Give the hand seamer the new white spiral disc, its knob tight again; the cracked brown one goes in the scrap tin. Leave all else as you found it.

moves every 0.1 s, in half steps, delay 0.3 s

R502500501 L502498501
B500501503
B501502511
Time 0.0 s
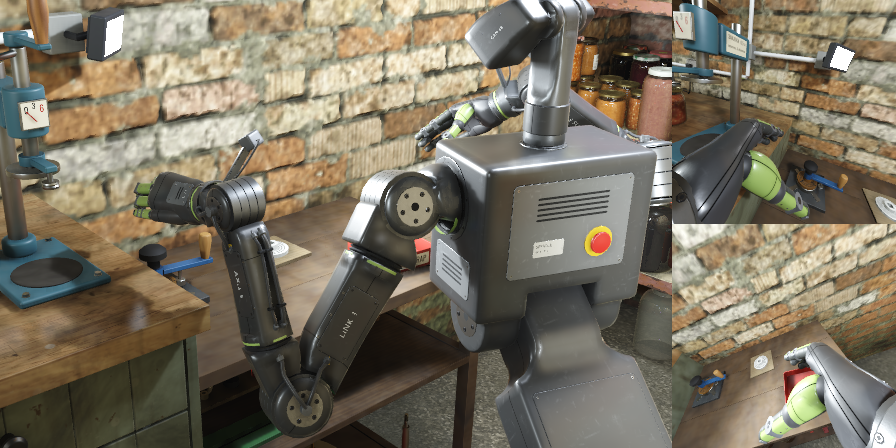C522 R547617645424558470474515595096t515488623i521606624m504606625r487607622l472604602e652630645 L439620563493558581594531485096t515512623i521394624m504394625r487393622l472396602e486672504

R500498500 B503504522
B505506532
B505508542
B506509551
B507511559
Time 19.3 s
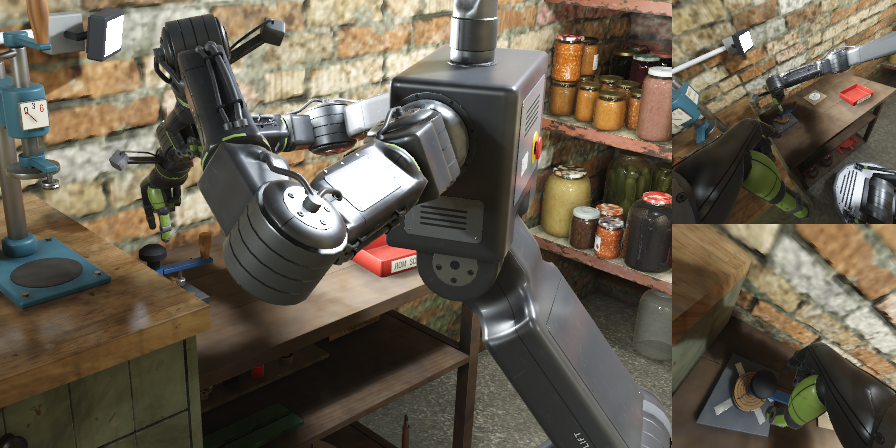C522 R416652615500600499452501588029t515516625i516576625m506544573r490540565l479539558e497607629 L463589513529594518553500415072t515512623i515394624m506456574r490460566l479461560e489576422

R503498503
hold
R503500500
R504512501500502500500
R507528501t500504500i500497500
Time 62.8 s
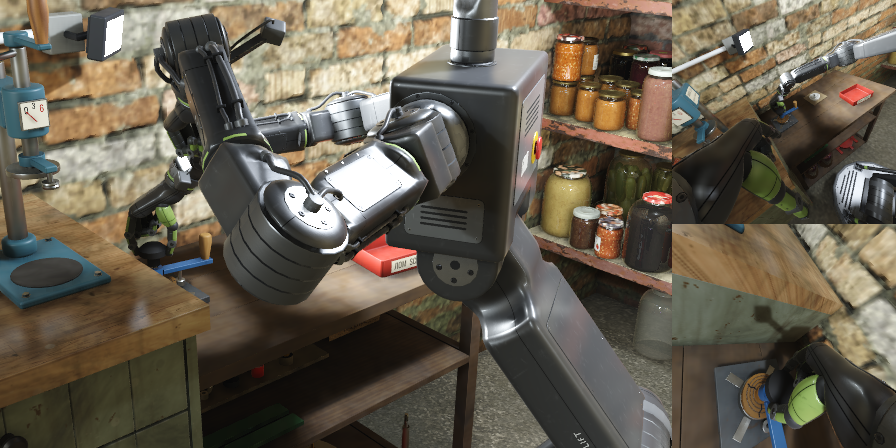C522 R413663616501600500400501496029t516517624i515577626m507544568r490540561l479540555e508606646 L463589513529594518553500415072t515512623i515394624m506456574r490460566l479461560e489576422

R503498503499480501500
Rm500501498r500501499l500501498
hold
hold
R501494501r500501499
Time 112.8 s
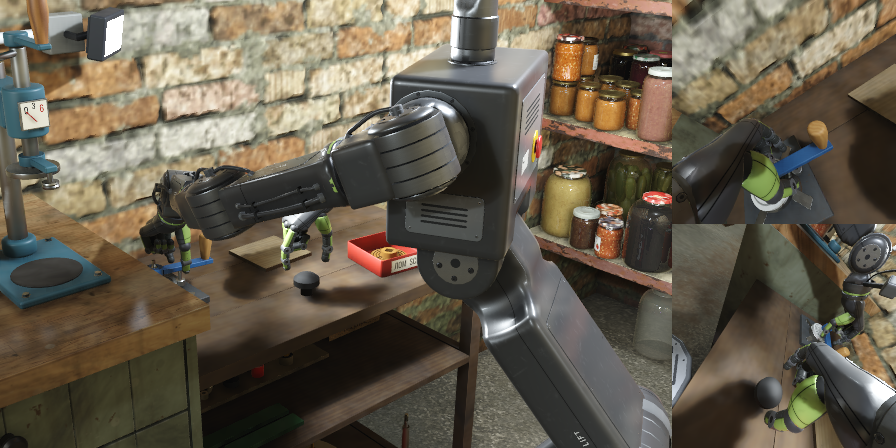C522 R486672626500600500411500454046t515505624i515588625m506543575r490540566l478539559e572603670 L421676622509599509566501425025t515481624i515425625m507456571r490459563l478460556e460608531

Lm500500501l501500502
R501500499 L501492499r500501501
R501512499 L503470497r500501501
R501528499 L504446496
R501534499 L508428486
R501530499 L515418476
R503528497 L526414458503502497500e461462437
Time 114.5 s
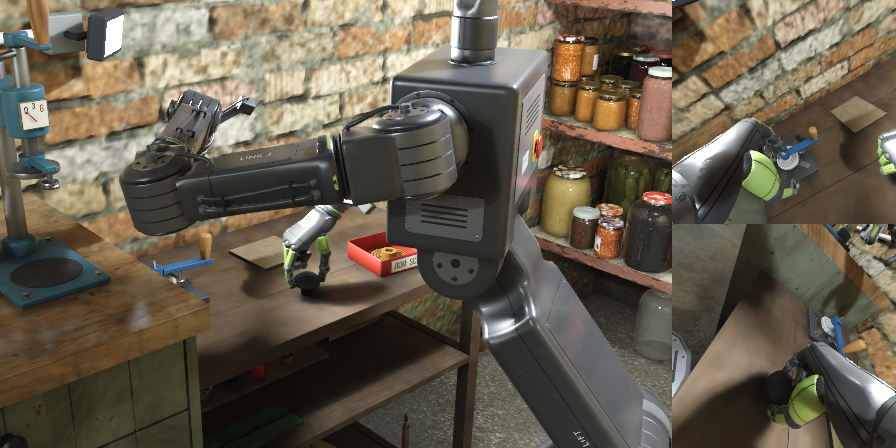C522 R486683626500600500411500454030t515515624i515577625m506543574r490540566l479539559e571608669 L438632599515598515566502425025t515481624i515425625m506456574r490460566l479461560e445592497

Rm500500497r500500497l500500498 L544426437504502493500
R501498499t502527494m500500497r500500497l500500498 L543424438503502494500
L544426437503502494500
Ri502474493m500500497r500501497l500501498 L543428438503502494500
L540432441503502494500
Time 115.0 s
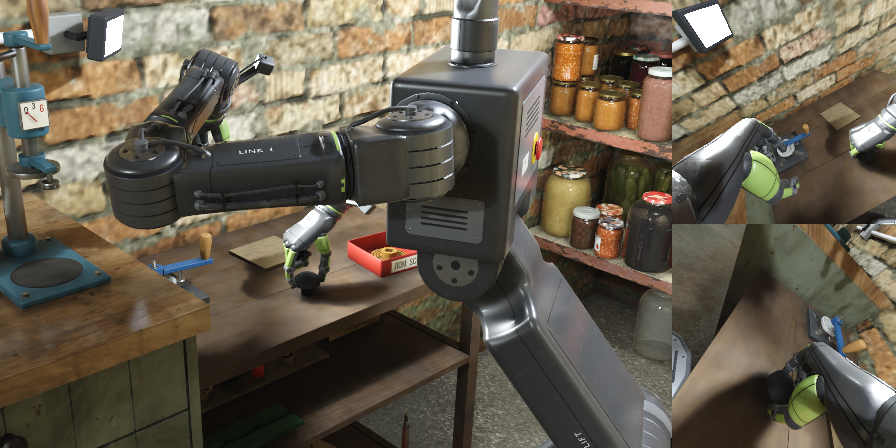C522 R486683626500600500411500454029t515516624i516576625m506544569r490540561l479540555e571609669 L450612582521596519565501424025t515481624i515425625m506456574r490460566l479461560e445583481

Rm500500497l500501498 L532444453
Rm500501498r499501499 L523460467501502496500
L512478484
hold
Rm500501499r500502499l500501499
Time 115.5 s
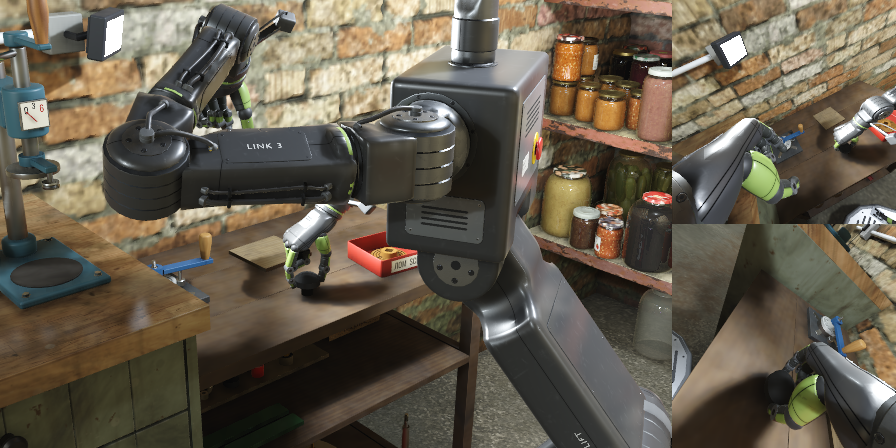C522 R486683626500600500411500454029t515516624i516576625m506544565r491541557l479541552e571608669 L460594568524595522565501424025t515481624i515425625m506456574r490460566l479461560e448575469

hold
hold
hold
hold
L503500497
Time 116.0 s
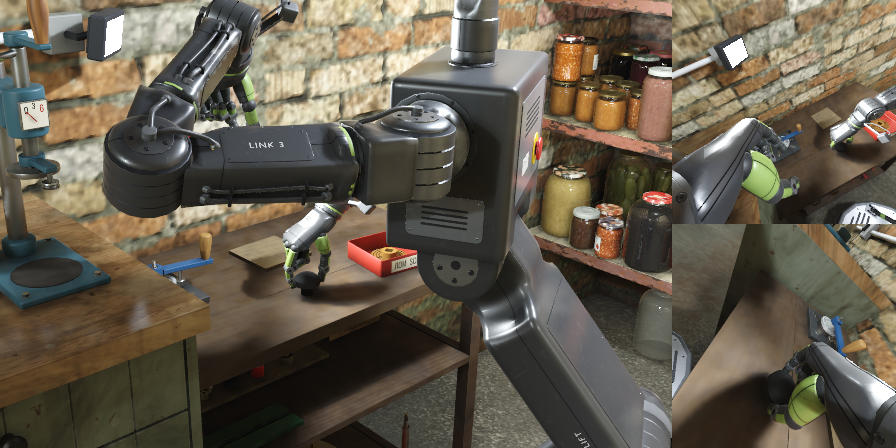C522 R486683626500600500411500454030t515516624i516576625m506545562r490543556l478542551e571609669 L462591566526594522564500423025t515481624i515425625m506456574r490460566l479461560e448574468

hold
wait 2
R497476497500498500500e494482506
R487454496500496500500e489480506
R457446492500492500500
R430452489500488500500
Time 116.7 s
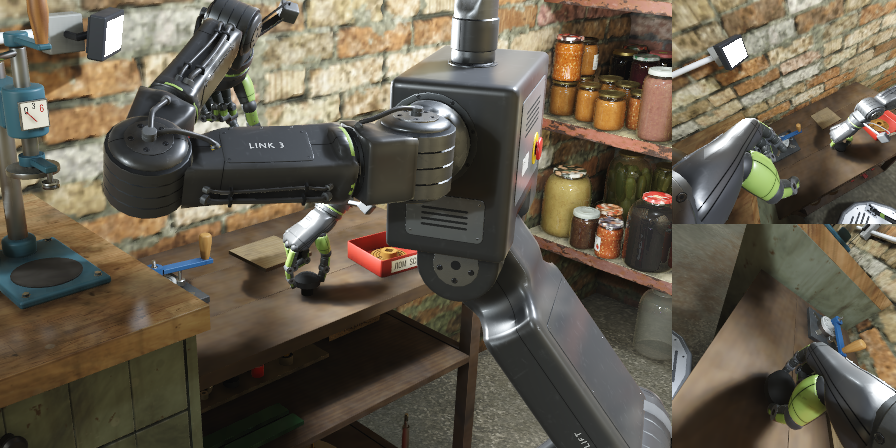C522 R486682626501600500412501453030t515516624i516576625m506545562r490543556l478542551e571608669 L462591566526594522564500423025t515481624i515425625m506456574r490460566l479461560e448574468

R413458486500486500500
R409464485500484500500
R408466486500482500500
R408466486501484501500
R409466485501484501500
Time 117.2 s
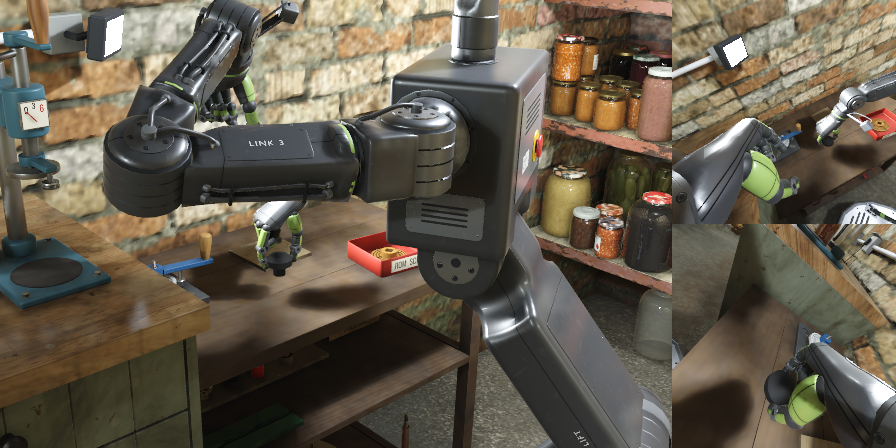C522 R470670623501600500417501445030t515516624i516576625m506545562r490543556l478542551e559609668 L462591566526594522564500423025t515481624i515425625m506456574r490460566l479461560e448574467

R409466485499484501500
R408466486499484501500
R408466486501484501500 L501498499
R408466486501484501500
R408468486501484501500
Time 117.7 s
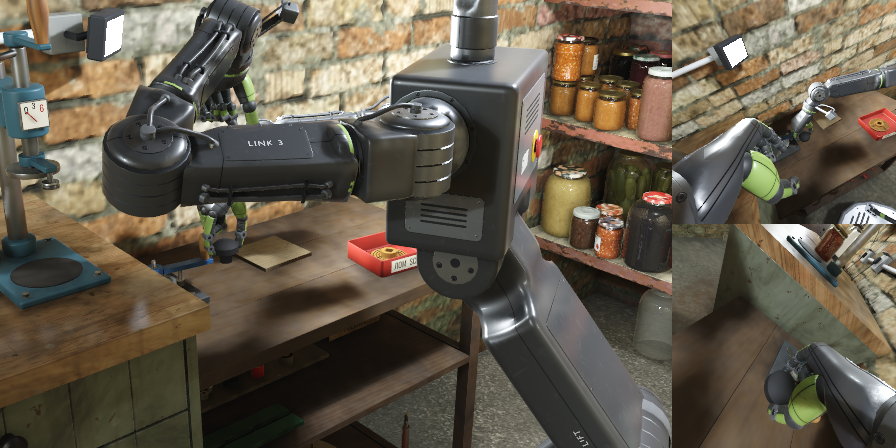C522 R444662620501600499427500432030t515516624i516576625m506545562r490543556l478542551e535612661 L462591566526594522564500423025t515481624i515425625m506456574r490460566l479461560e448573467

R411470486501484501500
R419476489501486501500t503527494
R448500494500492500500
R476520496500496500500
R494518500
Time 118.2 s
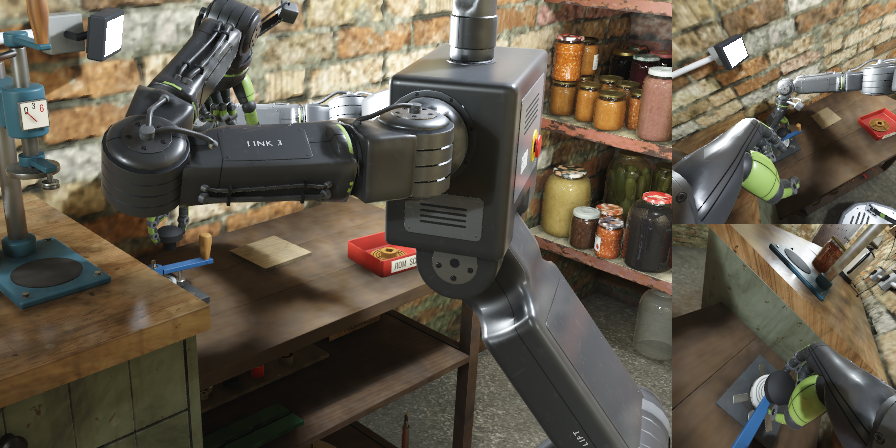C522 R419654616501600500438500421030t515516624i516576625m506545562r490543556l478542551e508607645 L462591566526594522564500423025t515481624i515425625m506456574r490460566l479461560e448573467

R501506501
hold
hold
hold
hold
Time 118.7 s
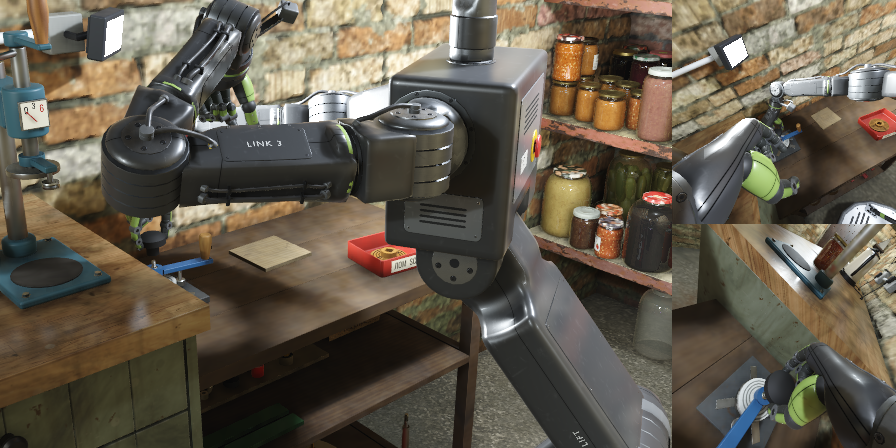C522 R413657615501600500441500419030t515516624i516576625m506545562r490543556l478542551e499604635 L462591566526594522564500423025t515481624i515425625m506456574r490460566l479461560e448573467

R503496503
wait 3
R503500500
R503504500
R503508500
R501508501
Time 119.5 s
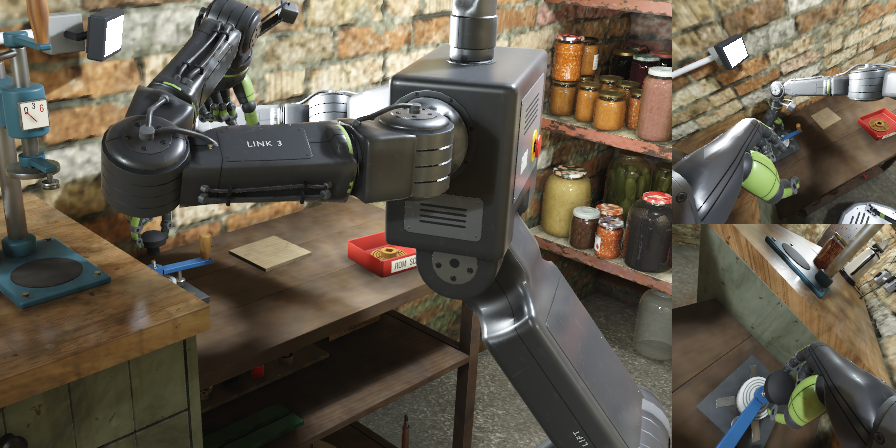C522 R413657615501600500441500419030t515516624i516576625m506545562r490543556l478542551e499604635 L462591566526594522564500423025t515481624i515425625m506456574r490460566l479461560e448573467

R501508501
R503506500
R504506499
R503506500
R501506499
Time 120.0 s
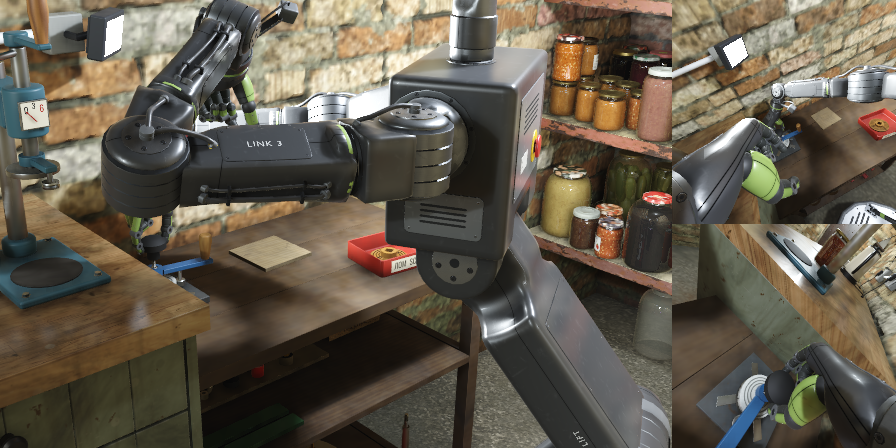C522 R413660616501600500441500419030t515516624i516576625m506545562r490543556l478542551e499604634 L462591566526594522564500423025t515481624i515425625m506456574r490460566l479461560e448573467

R503508500
R503508500
R503506500
R504504501
hold
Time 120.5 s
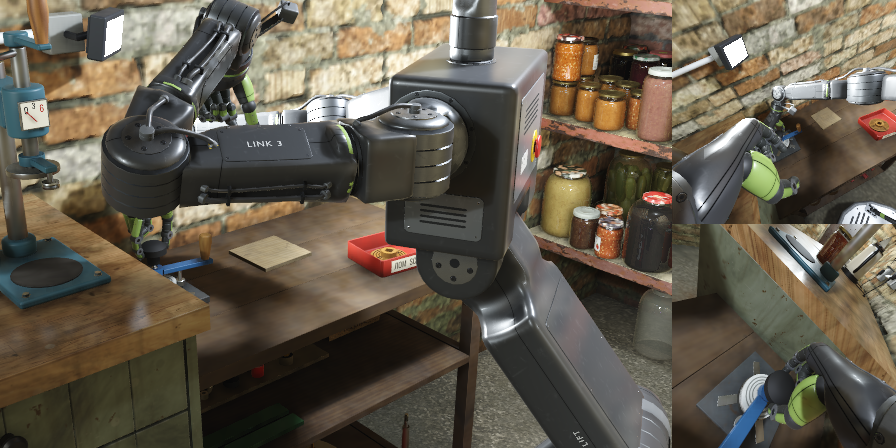C522 R413662616501600500441500419030t515516624i516576625m506545562r490543556l478542551e499605633 L462591566526594522564500423025t515481624i515425625m506456574r490460566l479461560e448573467

R503496500
hold
hold
hold
hold
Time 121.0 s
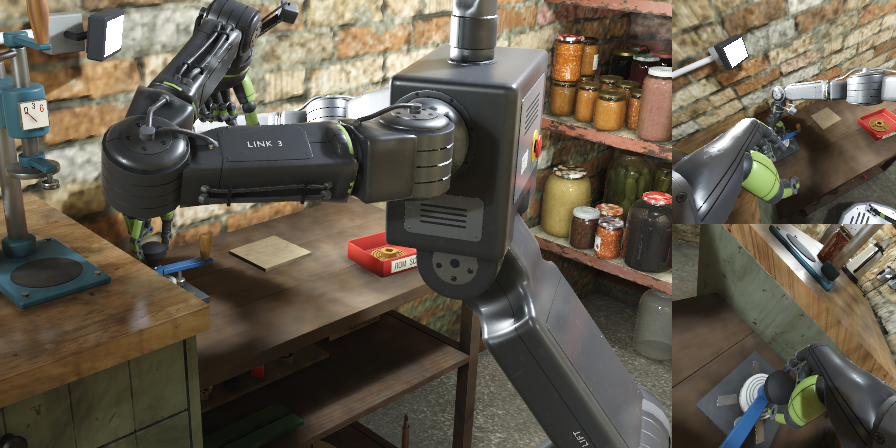C522 R413663616501600500441500419030t515516624i516576625m506545562r490543556l478542551e499606633 L462591566526594522564500423025t515481624i515425625m506456574r490460566l479461560e448573467

hold
R504498501t503525495i502475494
R504498501501504501500t503524495i502476494
R503498503501530501500t503523496i502477495
R504498501500558500500i502478495
R506498500500572500500t501522496
R504498499499576501500
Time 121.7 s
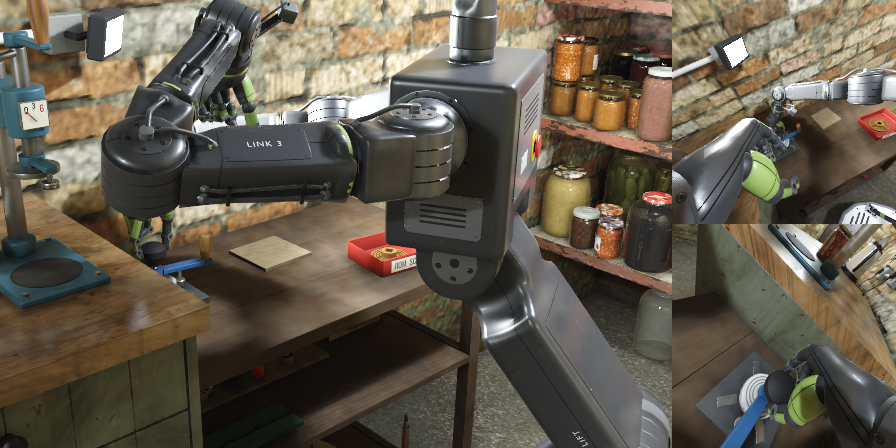C522 R413663616500600501438501422030t516516624i515576625m506545562r490543556l478542551e499606634 L462591566526594522564500423025t515481624i515425625m506456574r490460566l479461560e448573467

R503498500499576501500e524518515
R504498499500578500500t501521496
R504498499500582500500
R504498499500588500500t501520496
R503498500500596500500
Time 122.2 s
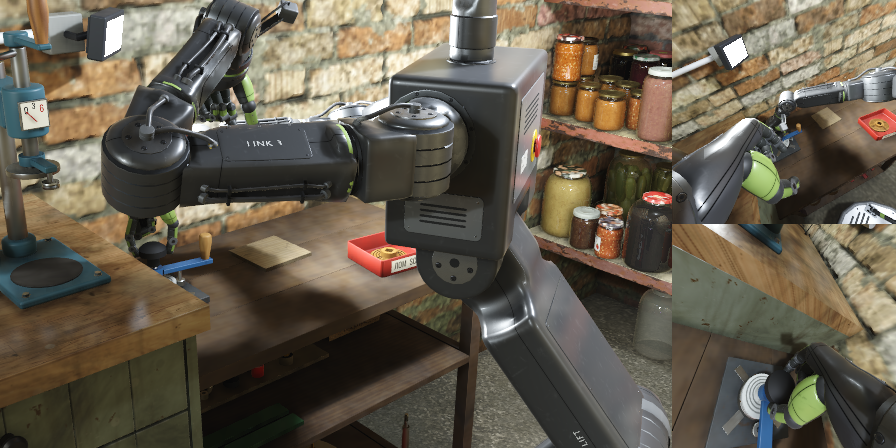C522 R413663616500600500402500478030t516517624i514577625m506545562r490543556l478542551e509611643 L462591566526594522564500423025t515481624i515425625m506456574r490460566l479461560e448573467

R501498499500606500500
R501498499500610500500e447498419
R503498500501612499500t501519497i503479496
R504498498501584499500t500509499i501490499
R504498498501538499500t500501500i500501500
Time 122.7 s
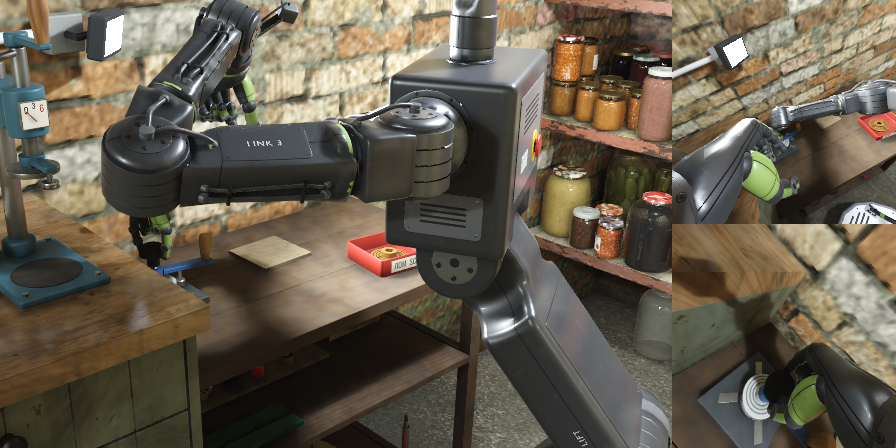C522 R413663616500600499422500562030t515516624i514577625m506545562r490543556l478542551e505616634 L462591566526594522564500423025t515481624i515425625m506456574r490460566l479461560e448573467

R504498498501480499500t501498500i500503500
R503498500500426500500t501496500i500504500
R504498501500398500500t500494500i500504500m500499503r500498502l500499502e550508590
R506498500500390500500t500496500i501503500m500498507r500499504l500499503
R503498500500394500500t500498500m500498507r500497504l501498506
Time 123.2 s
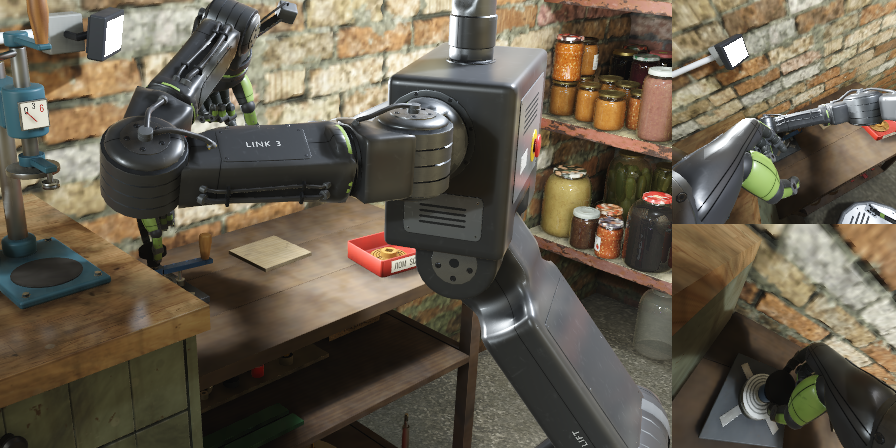C522 R413663616500600500445500583033t515515624i514580625m506545562r490543556l478542551e498614622 L462591565526594522564500423025t515481624i515425625m506456574r490460566l479461560e448573467

R501498499500402500500i501500500m500499507r500499506l500499504e525476549
R500496500497408500500m500500505r500500504l500500503
R500496503497418500500t500501500r500500504l500500502
R501496501499422501500m500501502
R501496501499424501500r500500502l501500501
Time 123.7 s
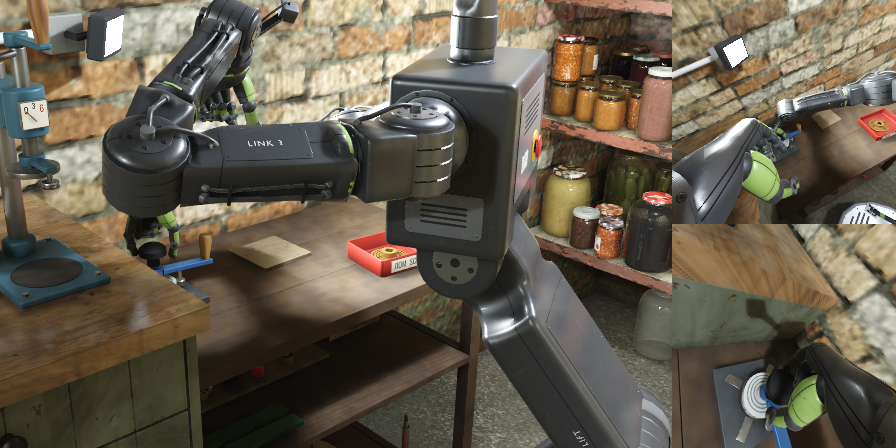C522 R413663616501600501400501503038t515510624i515583625m506543571r490540562l478540556e509613642 L462591566526594522564500423025t515481624i515425625m506456574r490460566l479461560e448573467

R500496500500426500500m500500501l501500501
R500496500500426500500r500500501
R501496499499434501500t500508500i500491500l500499501
R503496497499460501500t500511500i500488500l500499501
R503498500501496501500t500511500i500488500e496492499
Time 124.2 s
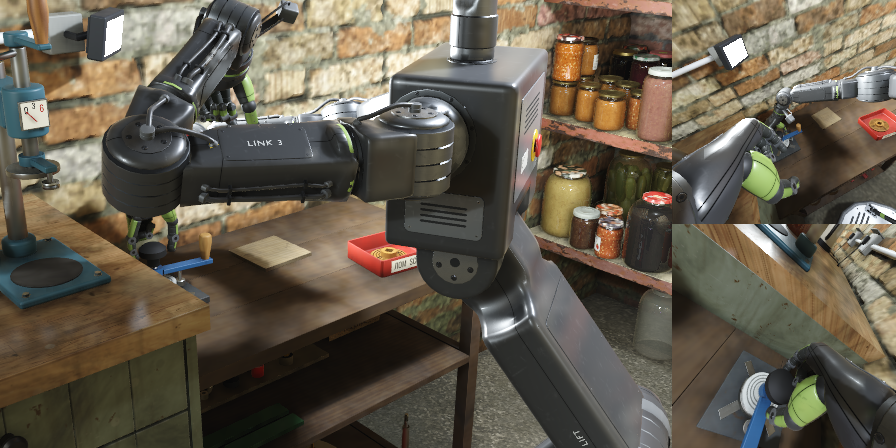C522 R413663616501600500423501436038t515511624i515583625m506544574r490541565l479540558e506609641 L462591566526594522564500423025t515481624i515425625m506456574r490460566l479461560e448573467

R504498501503536500500t500503499i501496499e528508538
R504498501500562500500t501511498i502490498m500500497r500500498l500501498
R506500500499572501500t501519496i502481496r500500497l501500497
R504498499500574500500t502519497i502480496m500500497l501501497
R503498497500574500500t503520497i502478496m500500497r500500497l501501498e519510515
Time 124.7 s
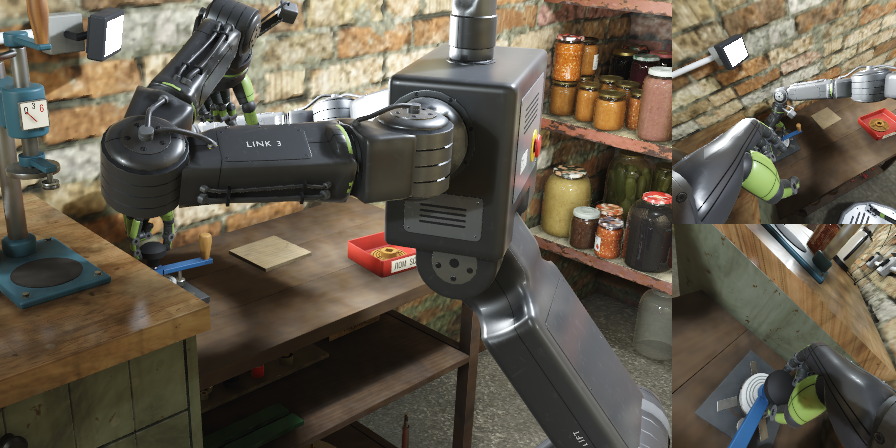C522 R413663616501600501427501432031t515515625i515578626m506543574r490540566l479539559e502606637 L462591566526594522564500423025t515481624i515425625m506456574r490460566l479461560e448573467

R503498497500576500500m500500497r500500497l500500498
R503496497500580500500m500500497l500500498
R503498497501584501500m500500497r500500497l500500498
R501498499501592501500
R501498499500604500500m500500497r500501497l500501498
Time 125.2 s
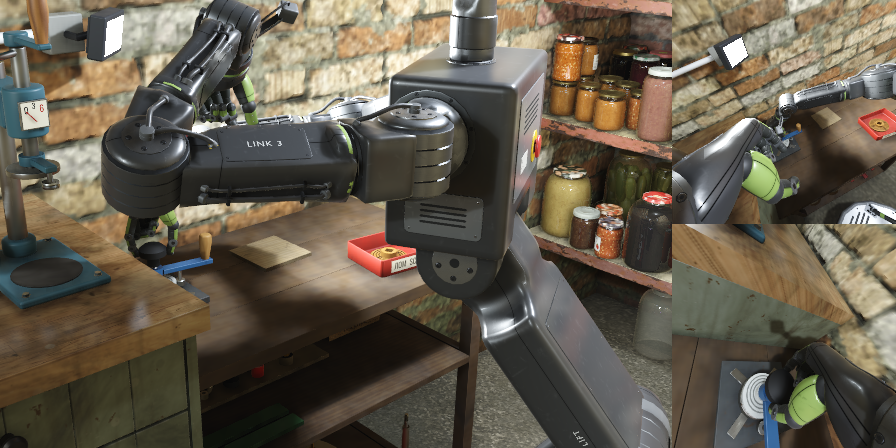C522 R413663616501600500400501494029t514517624i515578625m506544569r490540561l479540555e509609645 L462591566526594522564500423025t515481624i515425625m506456574r490460566l479461560e448573467

R500498497501612499500e447502416
R500498497501612499500t503519497i502479496m500500497
R501496499503584500500t502509499i501490499m500500499
R503496497503538500500t501500500i500501500m500500502r500499501l500499501
R501496499501480499500t500498500i500503500
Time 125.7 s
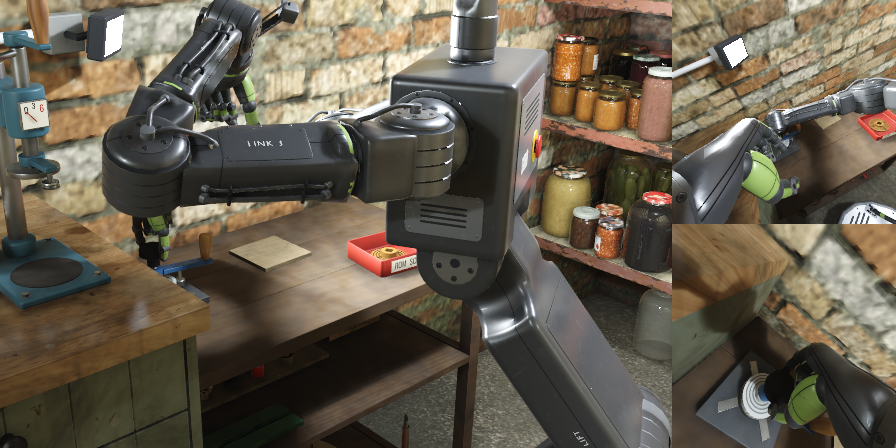C522 R413663616500600499436501577029t514516624i515577625m506544565r490541558l479541552e502613632 L462591566526594522564500423025t515481624i515425625m506456574r490460566l479461560e448573467

R503498500500428500500t501496500i500504500
R506498503500398500500t501494500i500504500m500500503r500500502l500500502e550504590
R506498503500390500500t501496500i500503500m500500505r500500503
R503496500500394500500i500501500m500500506r500499503
R501498499499404501500r500500502l500500502e526478548
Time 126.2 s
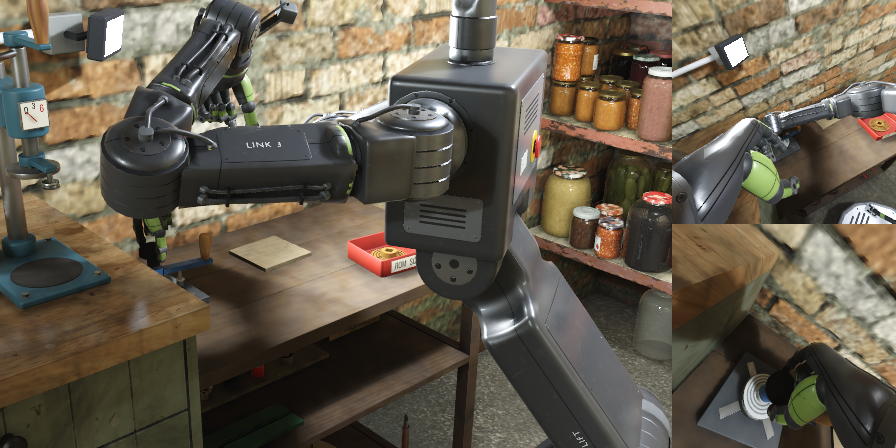C522 R413663615500600500430500571034t514513625i515581626m506544566r491540559l478540553e500613628 L462591565526594522564500423025t515481624i515425625m506456574r490460566l479461560e448573467

R501496501499412501500m500500503r500500502
R501496504500420500500t500501500r500500502
R500496503500424500500r500500502l500500502
R500496503499428501500r499501503l501499503
R501498501499426501500
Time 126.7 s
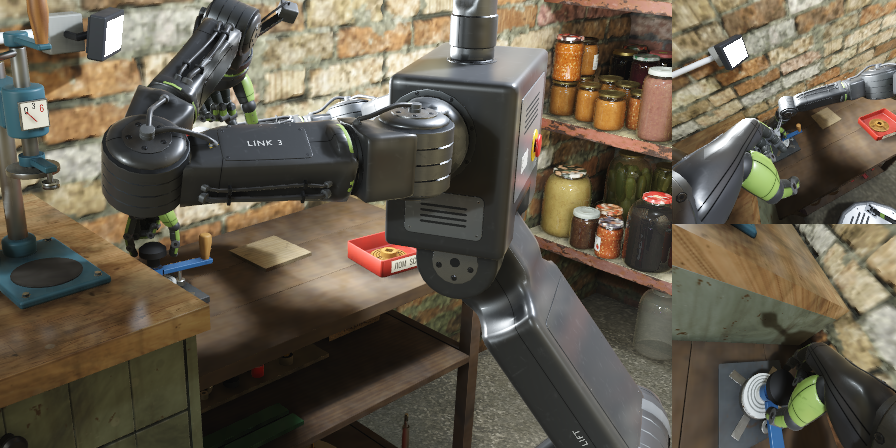C522 R414663616501600501401501488038t515510625i515583626m506543573r491540563l478540556e509609645 L462591566526594522564500423025t515481624i515425625m506456574r490460566l479461560e448573467

R500498500500426500500
R500496497500430500500t500505500i500494500
R503496497500456500500t500511500i500488500
R504498499500488500500t500511500i500488500
R504498501501528501500t500500499i500499500e520504534
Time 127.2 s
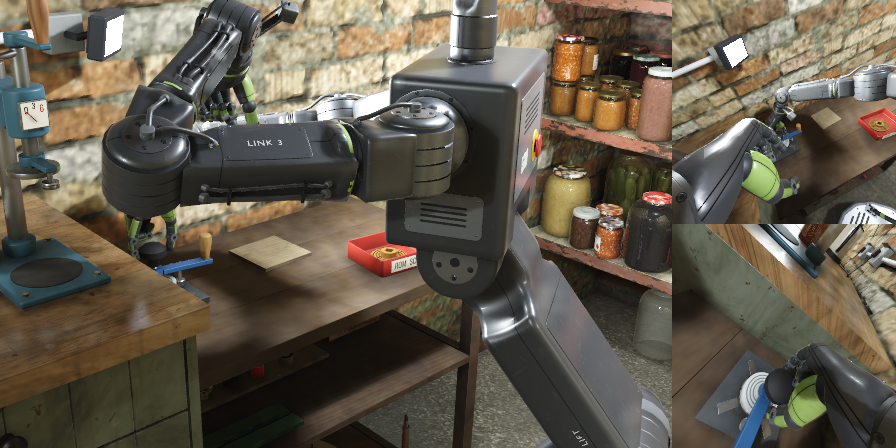C522 R413663616501600500431501428037t515511625i515583626m506543574r490540566l479539559e503607639 L462591566526594522564500423025t515481624i515425625m506456574r490460566l479461560e448573467

R504498501501558501500t500507499i501492499m500500499r500500499l500500499
R506498503500572500500t501516497i502485497m500500497r500500497l500500497
R504498501500572500500t502519497i502480496l501500497
R504498499500572500500m500500497r500500497e520506519
R503498497499574501500t502520497i502477495m500500497r500500497l501501498
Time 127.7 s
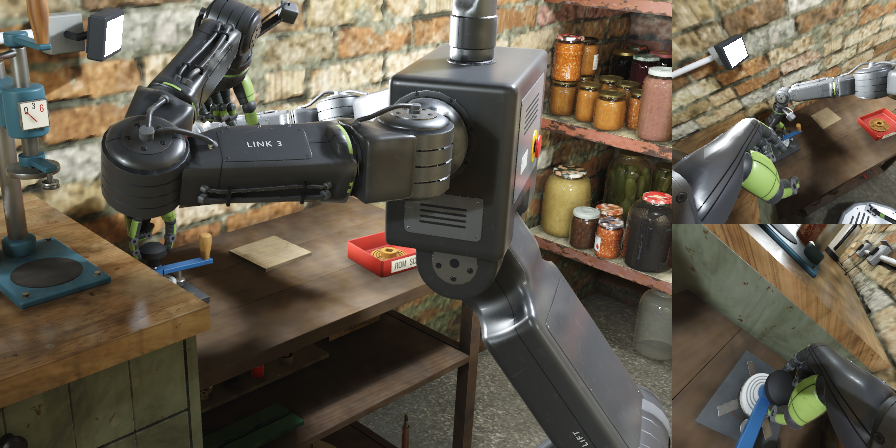C522 R413663616501600501420501439030t515516624i515578626m506543573r490540565l479539559e504605641 L462591566526594522564500423025t515481624i515425625m506456574r490460566l479461560e448573467

R504498499500578500500m500500497l501500498
R504498499500580500500t503520496m500500497r500500497l500500498
R501498499501586501500m500500497l500500498
R501498499501598499500m500500497r500501497l500500498e465510447
R501498499501608499500
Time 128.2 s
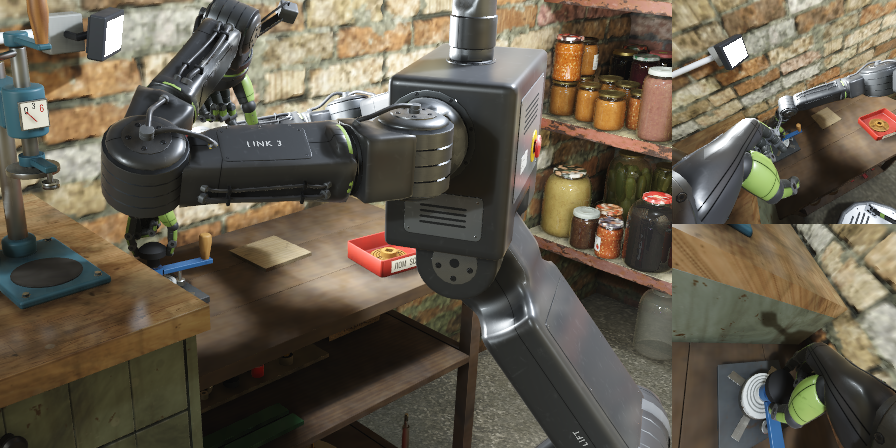C522 R413663616501600500400501505028t514517624i515578626m506543568r490540561l479540555e509607645 L462591566526594522564500423025t515481624i515425625m506456574r490460566l479461560e448573467

R501498499503612500500m500501498r500501498l500501498
R501498499503600500500
R504496498501558499500
R504496498t504520496m500501499r500501499l500501499
hold
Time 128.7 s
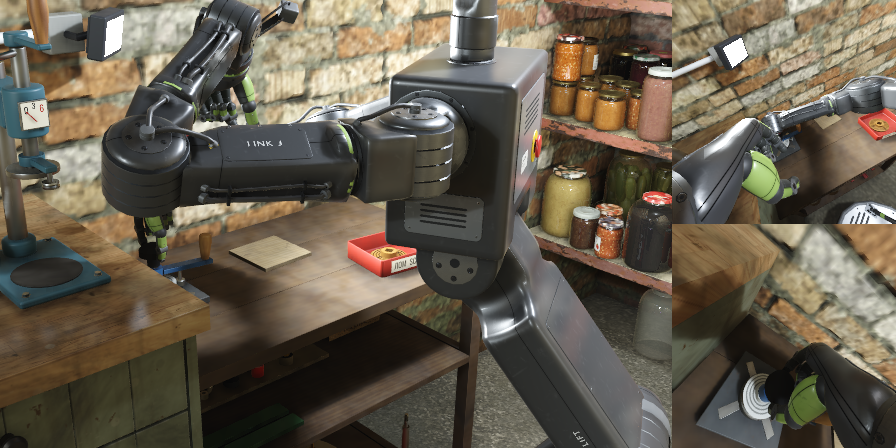C522 R413663616500600499445500583029t514517624i515577626m506544564r490541557l478540552e499610630 L462591566526594522564500423025t515481624i515425625m506456574r490460566l479461560e448573467

hold
Rt502513498i501486498
Rt499503500i500497500
Rt499498500i500501500
R503498500500492500500t499496500i500503500
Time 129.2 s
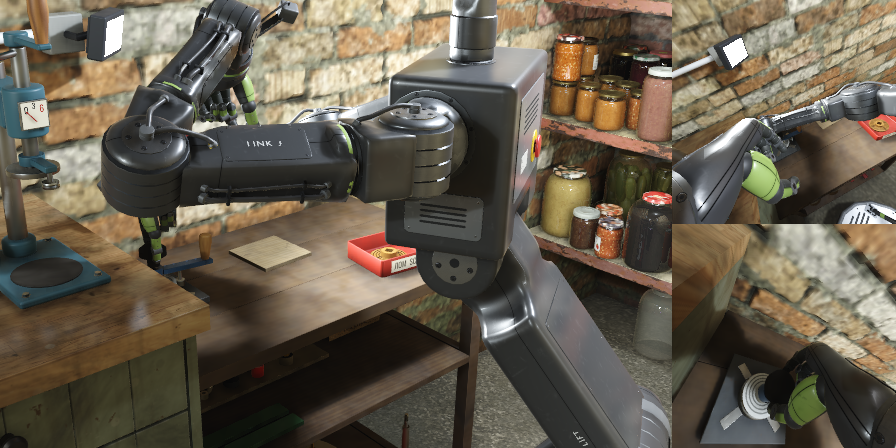C522 R413663616500600500459500591030t515517624i515577626m506545563r490542556l478541551e495609623 L462591566526594522564500423025t515481624i515425625m506456574r490460566l479461560e448573467

R501498501500454500500t500494500i501504500m500499501r500499501l500499501e521498548
R503498503500412500500i500504500m500499505r500500503
R506498503500394500500t500498500i500502500m500498507r500499504l501498505
R504498501499390501500m500499507r500499507l501499504
R503498500499400501500i500499500m500500506e537484557
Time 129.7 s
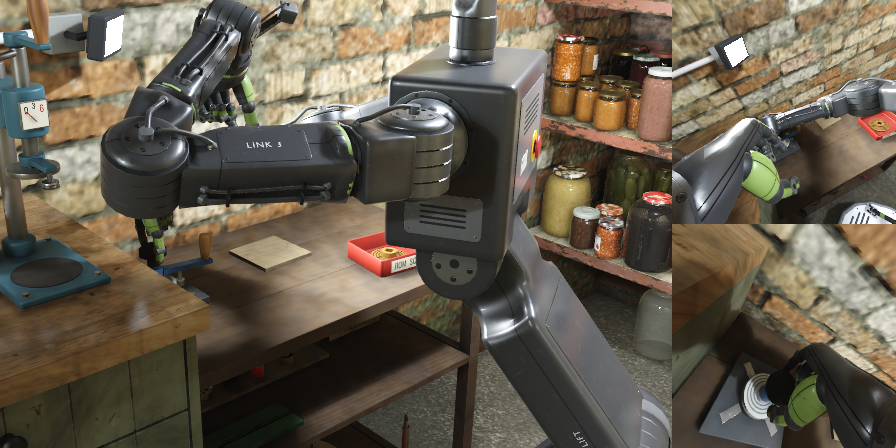C522 R413663615501600500439500579037t514512624i515582626m506545564r490541557l478541551e497609627 L462591565526594522564500423025t515481624i515425625m506456574r490460566l479461560e448573467

R503498500499412501500r500500504l500500502e521472542
R501496501499418499500r500500502
R501496504500424500500m500500501r500500502l500500502
R500496503499426501500
R500496503499428501500l500500502
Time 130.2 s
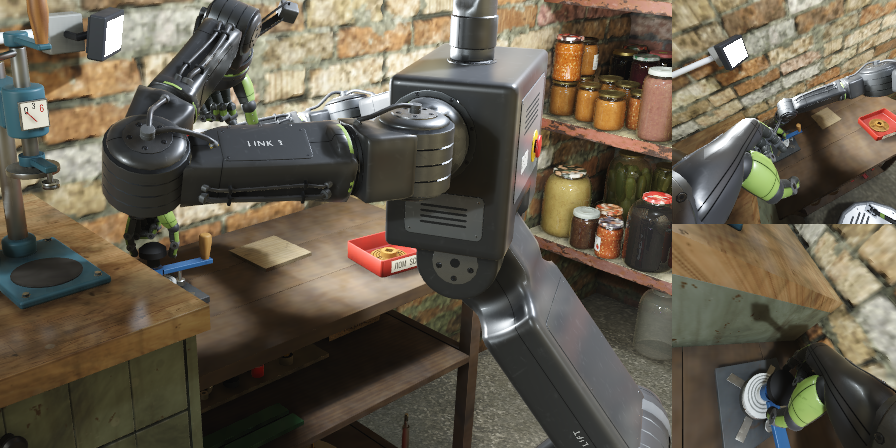C522 R413663615501600500400501499038t514511624i515583626m506544573r490540565l478539556e508606645 L462591566526594522564500423025t515481624i515425625m506456574r490460566l479461560e448573467

R501496501499428501500
R503498500500426500500t501500500
R503498497500434500500t501508500i500493500l501500501
R501496496500460503500t501512500i500489500
R503498500501494501500t500511500i500488500
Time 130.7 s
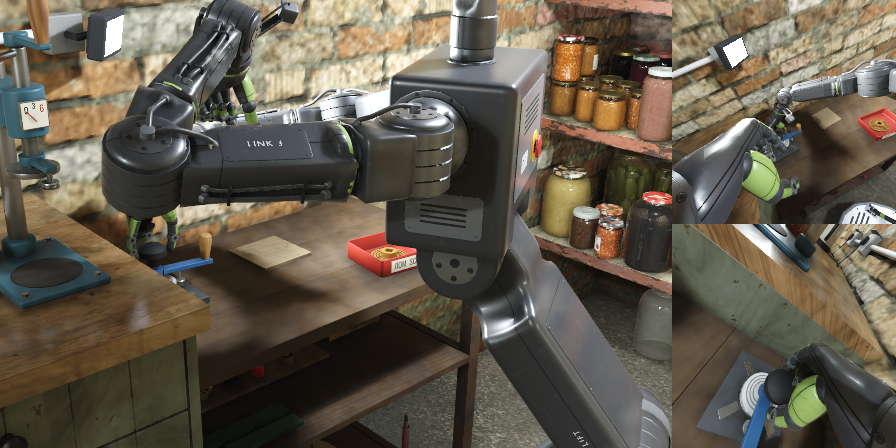C522 R413663616501600500423501436038t514511624i515583626m506544574r490540566l478539559e505605642 L462591566526594522564500423025t515481624i515425625m506456574r490460566l479461560e448573467

R503498503501534501500t500503499i501496499
R504500501500562500500t500511498i501489497m500500498r500500497l500500498
R504500501500570500500t501519497i502482496m500500497e536498549
R504498499500572500500t502519497i502480496m500500497r500500497l500500497e526498533
R504498499500572500500t503520497i502478496m500500497r500500497e522514515
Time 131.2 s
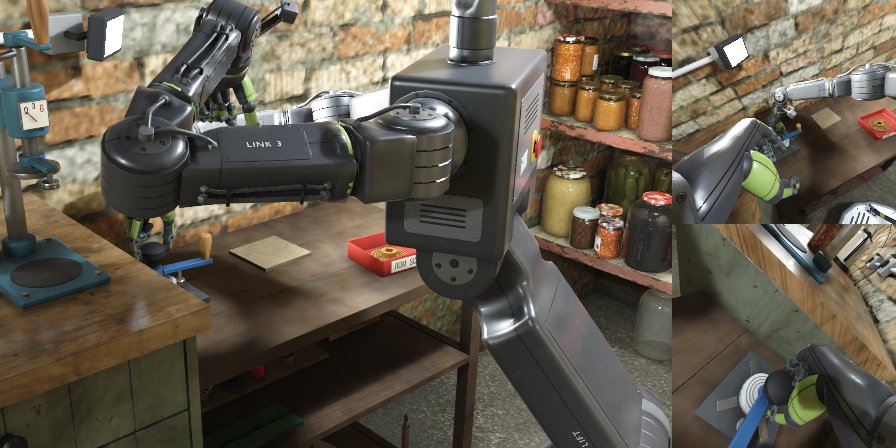C522 R413663616500600500428501431031t515515624i515578626m506544574r490540566l479539559e501605638 L462591566526594522564500423025t515481624i515425625m506456574r490460566l479461560e448573467

R504498499499574501500m500500497l501501498
R504498499499578501500m500500497r500500497l501501498
R503498497500584500500m500500497r500500497l500501498
R501498499500592500500
R501498499500602500500m500500497r499501497l500500498
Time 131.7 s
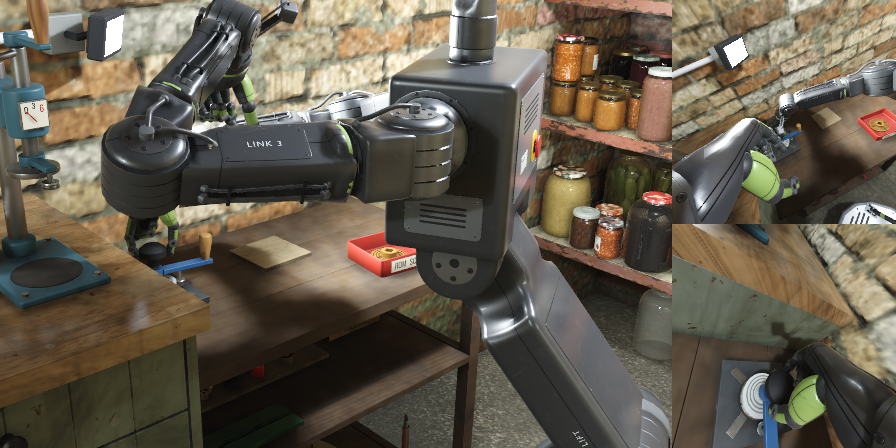C522 R413663616500600500400500491029t514517624i515578625m506544569r491540561l479540555e509607646 L462591566526594522564500423025t515481624i515425625m506456574r490460566l479461560e448573467

R501498499500610500500
R501498499500612500500m500500497l500501498e441496405
R501498499501592499500t502511498i501488498m500500499l500500499
R504496498501548499500t500501500i500499500m500500501r500500501l500500501
R504496498501494499500t501499500i500503500m500500502
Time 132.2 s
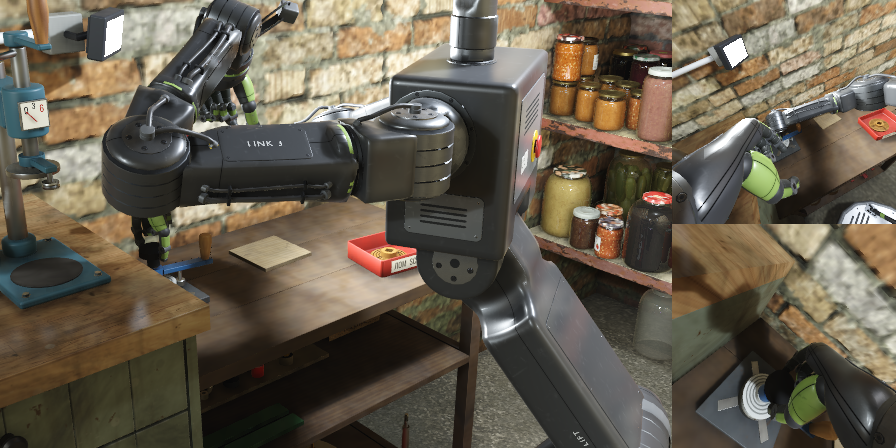C522 R413663616499600499433500574029t515516624i515577625m506544565r490541558l479541553e502611634 L462591566526594522564500423025t515481624i515425625m506456574r490460566l479461560e448573467

R503498500499438499500t501496500i500504500
R504498501499402499500t501495500i501504500m500500503r500500502l500500501
R507498501500390500500i500503500m500500505l500500502e551496585
R506498500500394500500t500498500m500500506r500500502l500500503
R503498500500402500500m500500505r500500502l501498504e529480550
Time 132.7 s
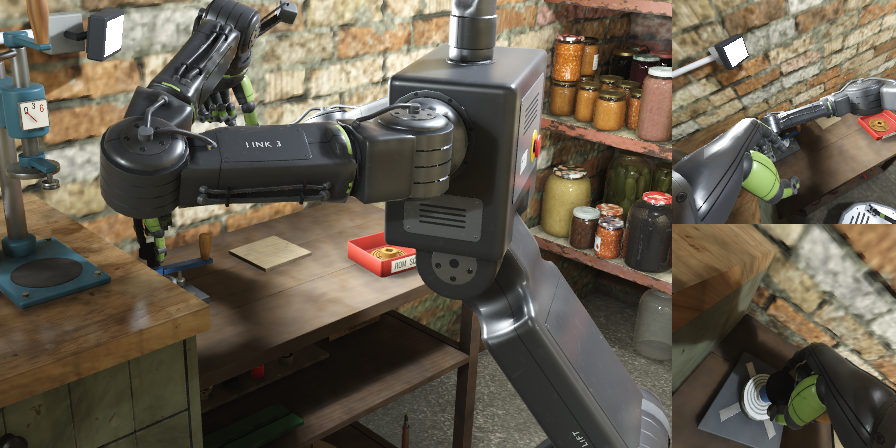C522 R413663616500600500433500574034t515513624i515581626m506544566r490541558l478541553e498610629 L462591565526594522564500423025t515481624i515425625m506456574r490460566l479461560e448573467

R500498500499410499500m500500504r500500502
R501498501497418500500r500500502l501499503
R500496503499426501500r500500502
R500496503499430501500r500500502
R501496501500428500500r500500502
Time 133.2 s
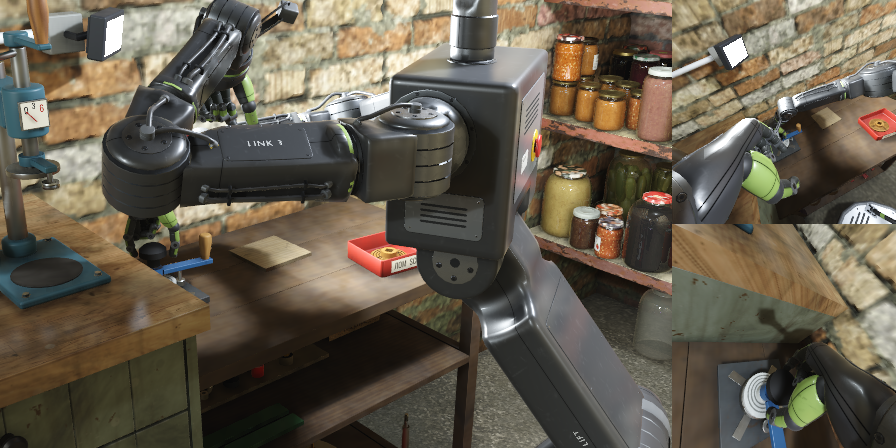C522 R413663615501600501400501491038t515510624i515583626m506543573r490541562l479539558e508607645 L462591566526594522564500423025t515481624i515425625m506456574r490460566l479461560e448573467

R501498501500426500500r500500502
R501498499500426500500t500502500i500498500r500500502
R503498497499446501500t500512500i500488500e457478450
hold
R503496503501516501500t500506500i500490500
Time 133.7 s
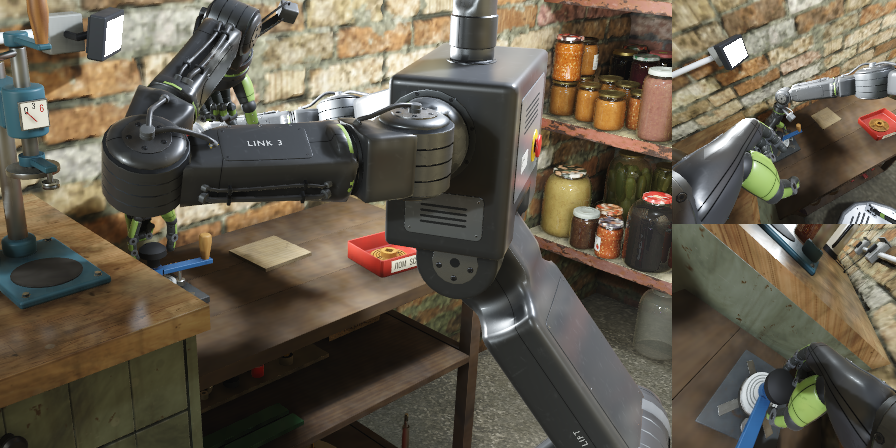C522 R413663616501600500428501431038t515510624i515583626m506544574r490540565l479539559e504606640 L462591566526594522564500423025t515481624i515425625m506456574r490460566l479461560e448573467

R504496501503550500500t500504499i501495499r500500499
R504498501500568500500t501513498i502488498m500500497r500500497l500500498
R504498501499572501500t502520496i503480495
R504498499500570500500t502518497i502480496m500500497r500500497l501500497e523508522
R504498499500570500500t502520496i501477495m500500497r500500497
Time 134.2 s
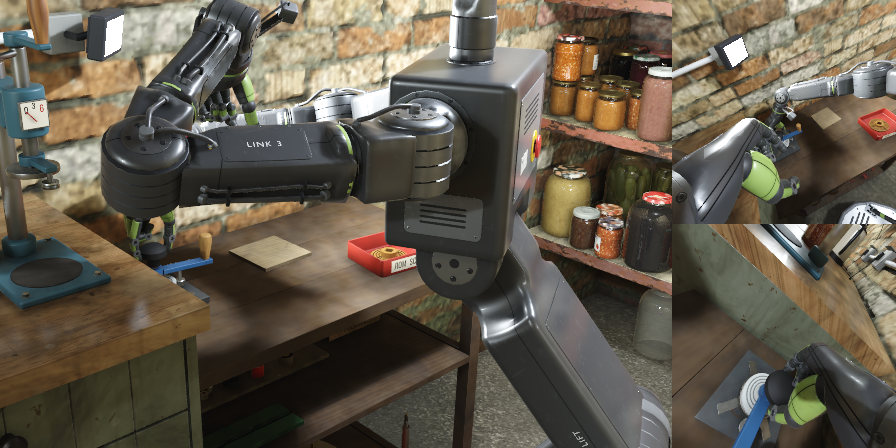C522 R413663616501600501424501436031t514515625i515578626m506544574r490540565l479539559e503604640 L462591566526594522564500423025t515481624i515425625m506456574r490460566l479461560e448573467

R503496497500572500500m500500497l501501498e504516496
R503496497500576500500m500500497r500500497l500500498
R503496500500582500500m500500497l500500498
R503496500500592500500m500500497r500501497l500500498
R501496499501604501500e458510437
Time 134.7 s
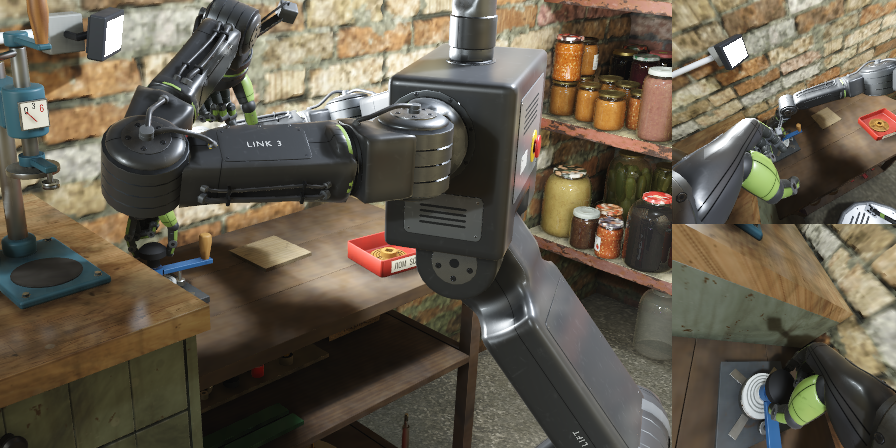C522 R413663616501600500400501497029t514517624i514577625m506544569r490540561l479540555e508606646 L462591566526594522564500423025t515481624i515425625m506456574r490460566l479461560e448573467

R501496499503612500500m500500497r500501498l500501498
R501496499501612499500
R504496498501580499500m500501498r499501498
R504496498503534500500
R504496498501508499500m500501499r500501499l500501499
